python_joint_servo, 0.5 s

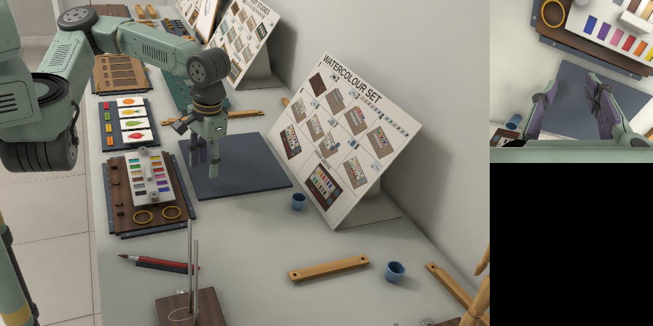R joints -65 103 78 134 72 90 105, 559 -24 86, -1 1 -100, -9 100 1, 50. Torso joints 567. Base. Camera 153 -719 667, 49 65 -58, 83 -56 7
arm.servo_j([-1.131, 1.790, 1.359, 2.331, 1.263, 1.577, 1.825])
arm.gripper.move(0.050)
torso.move(0.567)
base.move(0.000, 0.000, 0.000)

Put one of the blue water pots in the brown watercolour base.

arm.servo_j([-0.686, 1.867, 1.483, 2.057, 1.273, 1.503, 1.381])
